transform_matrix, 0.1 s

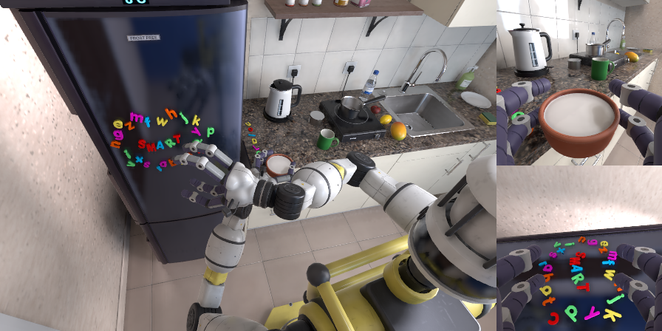R 579 443 358, 63 77 -7, 11 0 99, 129, tips 29 -77 235, 29 78 235, -29 78 235, -29 -78 235. L 735 -2 79, 57 -81 -11, -82 -57 0, 100, tips 29 63 234, 29 -62 234, -29 -75 234, -29 75 234. Camera 35 468 1023, 59 -26 -76, -33 -94 6
right matrix: -0.770 0.109 0.629 0.579 0.633 0.003 0.774 0.443 0.082 0.994 -0.071 0.358; gripper: 0.129; thumb: 0.029 -0.077 0.235; index: 0.029 0.078 0.235; middle: -0.029 0.078 0.235; ring: -0.029 -0.078 0.235
left matrix: 0.065 -0.819 0.571 0.735 -0.087 -0.574 -0.814 -0.002 0.994 0.004 -0.109 0.079; gripper: 0.100; thumb: 0.029 0.063 0.234; index: 0.029 -0.062 0.234; middle: -0.029 -0.075 0.234; ring: -0.029 0.075 0.234

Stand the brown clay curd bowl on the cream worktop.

right matrix: -0.772 0.109 0.626 0.578 0.630 0.003 0.776 0.443 0.082 0.994 -0.071 0.358; gripper: 0.130; thumb: 0.029 -0.078 0.235; middle: -0.029 0.079 0.235
left matrix: 0.061 -0.801 0.596 0.779 -0.078 -0.599 -0.797 -0.040 0.995 0.002 -0.099 0.079; index: 0.029 -0.063 0.234; middle: -0.029 -0.013 0.222; ring: -0.029 0.013 0.222
